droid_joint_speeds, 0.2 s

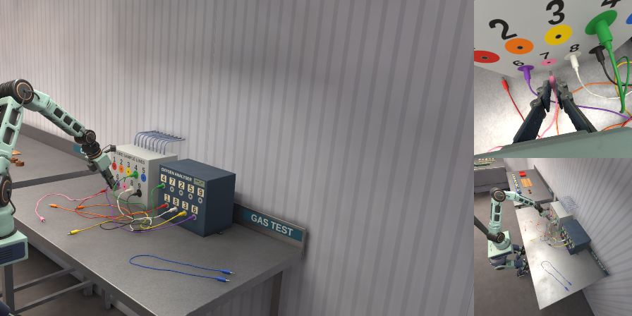R joints -48 32 -33 104 15 21 10, 618 183 86, 50 0 -87, 1 -100 0, 12. Torso joints 298. Base. Camera -485 -1447 741, 75 62 -24, 65 -76 8

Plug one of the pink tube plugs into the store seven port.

[0.17, 0.05, 0.10, -0.17, 0.04, 0.11, -0.09, 1.00, 0.000, 0.000, 0.000, 0.00]
